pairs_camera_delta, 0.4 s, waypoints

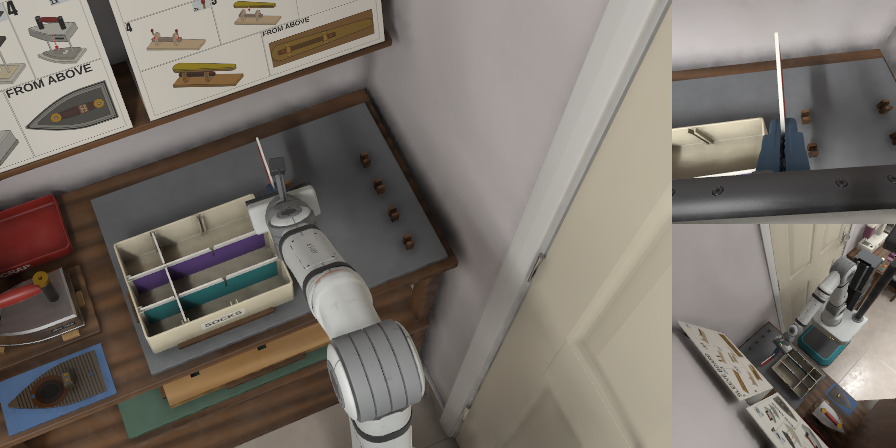R -106 -58 1533, -21 -33 92, 94 -31 10, 2. Base. Camera 1505, 0 -46 -89

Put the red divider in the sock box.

position x=-103 y=+91 z=-30 rotation rx=-12.2 ry=-0.9 rz=-4.1 grip=-2 | base forward=+0 left=+0 turn_left=+0.0
